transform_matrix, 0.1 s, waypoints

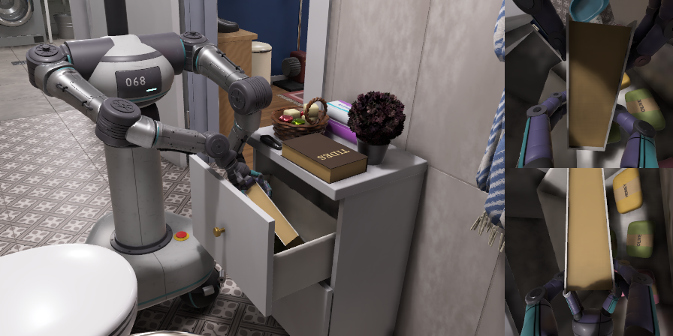R 326 204 175, 24 55 -80, -14 -79 -59, 33, tips 0 -21 96, 8 24 97, -8 23 97. L 308 234 138, 92 7 -38, -17 -81 -57, 33, tips 0 23 95, 8 -21 97, -8 -21 96. Camera 1201 -355 750, -76 48 -44, 52 85 1
right matrix: 0.959 -0.144 0.242 0.326 -0.259 -0.791 0.554 0.204 0.112 -0.594 -0.797 0.175; gripper: 0.033; thumb: 0.000 -0.021 0.096; index: 0.008 0.024 0.097; middle: -0.008 0.023 0.097
left matrix: 0.349 -0.174 0.921 0.308 -0.588 -0.806 0.070 0.234 0.730 -0.566 -0.383 0.138; gripper: 0.033; thumb: 0.000 0.023 0.095; index: 0.008 -0.021 0.097; middle: -0.008 -0.021 0.096

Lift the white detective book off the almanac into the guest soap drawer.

right matrix: 0.960 -0.132 0.245 0.325 -0.250 -0.797 0.550 0.210 0.123 -0.590 -0.798 0.166; gripper: 0.019; thumb: 0.000 0.017 0.067; index: 0.008 -0.012 0.078; middle: -0.008 -0.013 0.079
left matrix: 0.348 -0.173 0.922 0.308 -0.582 -0.811 0.067 0.240 0.735 -0.559 -0.383 0.128; gripper: 0.018; thumb: 0.000 -0.015 0.069; index: 0.008 0.013 0.078; middle: -0.008 0.013 0.078
